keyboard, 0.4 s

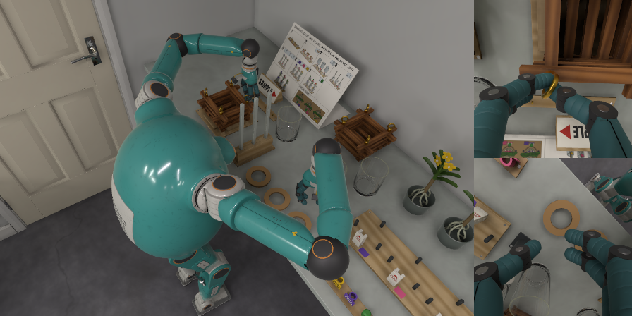R 245 972 619, 0 100 -1, -97 0 23, 25, tips 0 -22 146, 12 21 147, -12 20 146. L 55 1039 1182, 0 100 0, -52 0 85, 1, tips 0 0 143, 12 -7 143, -12 -31 146. Base. Camera 1178, 1 78 63, 100 -1 0

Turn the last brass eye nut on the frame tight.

R> x1 L> d1 s1 e23 x1
